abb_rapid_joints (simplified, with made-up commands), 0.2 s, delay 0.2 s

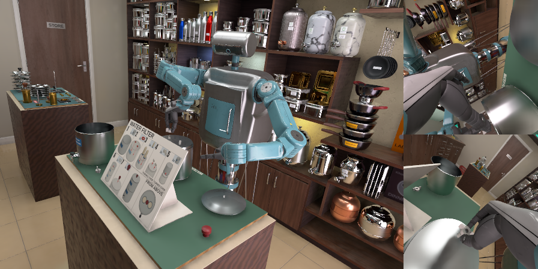R joints 105 -5 -103 82 -83 115 -3, 423 -25 228, 8 0 -100, -5 -100 0, 10, tips 16 29 124, 15 63 125, 7 45 65. L joints 43 51 -36 80 -48 108 11, 392 238 195, 14 -92 -37, 99 14 3, 71, tips 16 12 123, 15 -105 124, 6 -44 74. Torso joints 382. Base. Camera 1108 942 632, -64 -69 -34, -75 66 7
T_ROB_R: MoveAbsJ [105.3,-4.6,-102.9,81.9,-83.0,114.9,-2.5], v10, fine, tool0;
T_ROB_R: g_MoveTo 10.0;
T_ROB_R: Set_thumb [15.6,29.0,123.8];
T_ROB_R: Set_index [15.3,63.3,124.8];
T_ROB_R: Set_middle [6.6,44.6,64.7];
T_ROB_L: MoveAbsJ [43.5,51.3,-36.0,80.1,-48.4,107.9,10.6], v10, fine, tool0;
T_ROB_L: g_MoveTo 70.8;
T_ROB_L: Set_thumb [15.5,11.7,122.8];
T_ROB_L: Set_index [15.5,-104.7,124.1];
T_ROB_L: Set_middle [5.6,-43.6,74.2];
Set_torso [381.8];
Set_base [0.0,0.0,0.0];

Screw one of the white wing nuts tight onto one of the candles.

T_ROB_R: MoveAbsJ [104.3,-4.6,-103.7,81.9,-83.8,114.0,-2.4], v40, fine, tool0;
T_ROB_R: g_MoveTo 0.0;
T_ROB_R: Set_thumb [16.2,33.8,122.8];
T_ROB_R: Set_index [15.9,58.8,123.6];
T_ROB_R: Set_middle [6.6,44.7,65.0];
T_ROB_L: g_MoveTo 71.1;
T_ROB_L: Set_thumb [14.8,11.4,123.0];
T_ROB_L: Set_index [15.4,-105.3,124.3];
